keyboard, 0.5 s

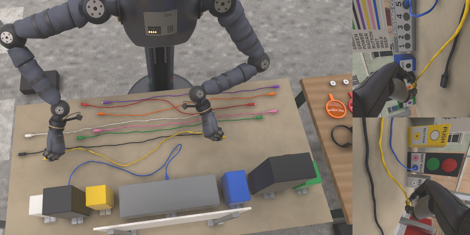R -508 1202 316, -66 64 -40, 50 -3 -87, 2, tips 15 34 124, 16 57 125, 7 44 65, -10 41 58, -21 40 53. L 223 1203 413, 74 64 -20, 23 5 97, 2, tips 14 -33 124, 16 -56 126, 6 -44 66, -9 -41 58, -21 -39 53. Base. Camera 1274, 2 92 39, 100 -2 0

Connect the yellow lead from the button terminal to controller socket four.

R> d75 r15 s12 i1 q19 j4 x1 thumb -2 0 1 middle 0 1 -1 ring -1 2 -2 little 0 1 -1 L> a69 r15 s31 i1 e20 l3 x2 middle 0 -1 -3 ring -1 -1 -1 little -1 -2 -1
